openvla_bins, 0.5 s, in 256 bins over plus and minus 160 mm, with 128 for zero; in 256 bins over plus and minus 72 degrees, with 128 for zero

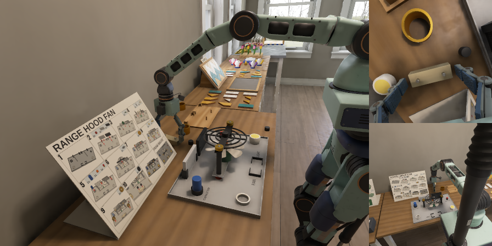R -67 62 1043, 5 90 44, 83 21 -53, 117. Base. Camera 535, -5 -90 -44

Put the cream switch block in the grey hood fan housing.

128 130 129 128 128 128 164 128 128 128
